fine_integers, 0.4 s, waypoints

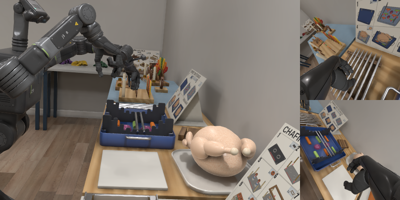R 422 -293 1183, 0 0 -100, 90 43 0, 32, tips 15 23 124, 23 71 125, 7 70 126, -10 40 66, -21 39 60. L 546 396 1013, 6 -16 -99, -42 -90 12, 16, tips 15 -31 125, 21 -62 125, 4 -62 125, -13 -63 121, -28 -65 109. Base. Camera 488 -1456 1349, 8 97 -21, 99 -6 8
42191,-29265,118252,16805,26488,16,3238,1459,2323,12414,2333,7071,12523,657,7050,12551,-985,4016,6575,-2128,3941,5953,54557,39559,101288,29248,-6349,1359,1576,1464,-3149,12459,2077,-6228,12546,398,-6222,12522,-1272,-6285,12139,-2763,-6459,10918,0,0,0

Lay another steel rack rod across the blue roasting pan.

42207,-29253,118251,16808,26490,3,3221,1466,2384,12411,2329,7065,12524,651,6980,12558,-987,4015,6580,-2107,3951,5955,54459,47716,98828,28839,-1891,776,1586,1478,-3185,12466,2070,-6276,12551,400,-6227,12519,-1275,-6290,12137,-2756,-6466,10916,-16,5,1
